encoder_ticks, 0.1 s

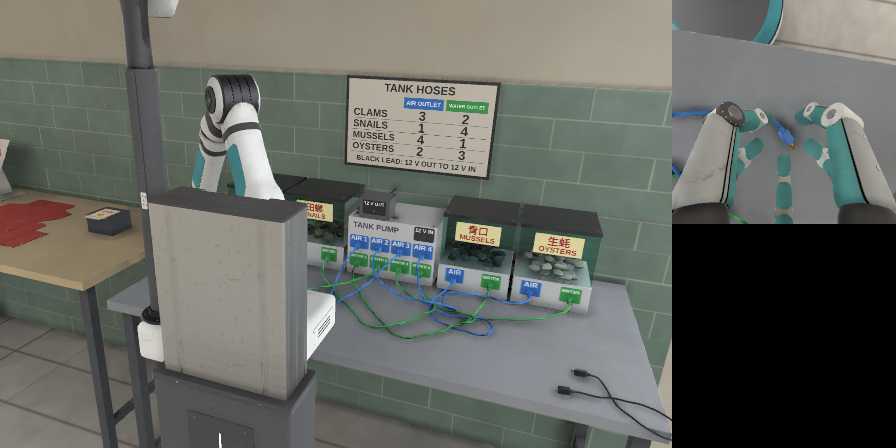R joints -53 23 122 0 35 9, 322 354 58, 0 1 -100, 72 69 1, 51, tips 0 -34 147, 32 -10 146, 20 27 147, -20 28 146, -32 -11 146. Torso joints 619. Base. Camera -838 -469 751, 88 32 -34, 35 -94 2
1441,2304,3438,2051,2444,2153,51,0,-34,147,32,-10,146,20,27,147,-20,28,146,-32,-11,146,619,0,0,2048

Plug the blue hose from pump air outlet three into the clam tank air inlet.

1455,2322,3434,2052,2432,2065,48,0,-31,147,30,-10,146,18,25,147,-19,26,146,-30,-10,146,619,0,0,2048
